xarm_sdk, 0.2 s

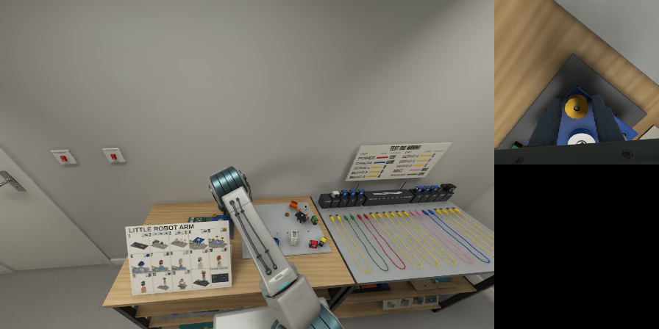R 640 176 70, 0 -1 -100, -78 -63 0, 34. Base. Camera 11 139 858, 81 -10 -57, -12 -99 0
arm.set_servo_cartesian([640.5, 175.8, 69.5, 180.0, -0.4, -51.1])
arm.set_gripper_position(264)
base.move(0.0, 0.0, 0.0)

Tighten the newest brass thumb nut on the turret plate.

arm.set_servo_cartesian([640.5, 175.9, 69.4, 180.0, -0.4, -20.6])
